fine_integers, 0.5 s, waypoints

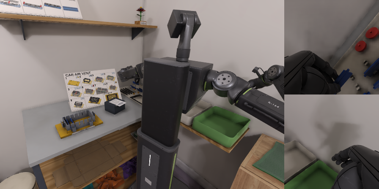R 325 -267 286, -11 51 -85, 98 18 -2, 81, tips 13 -10 103, 18 89 104, 3 90 105, -11 90 102, -24 88 86. L 466 676 72, 14 19 -97, -98 17 -10, 1, tips 12 -32 105, 20 -46 106, 5 -45 105, -8 -34 53, -18 -34 47. Base. Camera -640 -318 578, 71 58 -40, 65 -76 4
32455,-26689,28605,-17144,-20458,-4621,8060,1262,-1031,10331,1770,8902,10426,334,8952,10525,-1052,8994,10216,-2365,8788,8574,46593,67556,7230,-18879,22109,871,108,1232,-3174,10477,1992,-4589,10563,517,-4496,10534,-796,-3424,5258,-1801,-3356,4727,0,0,0

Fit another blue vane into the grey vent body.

32385,-26713,28623,-17142,-20454,-4634,8060,1253,-1026,10332,1776,8898,10428,330,8947,10526,-1056,8989,10218,-2368,8783,8577,43678,55530,10158,-14639,24630,70,0,1235,-3547,10376,1958,-4435,10515,517,-4395,10533,-800,-3428,5238,-1790,-3357,4780,23,-15,-7
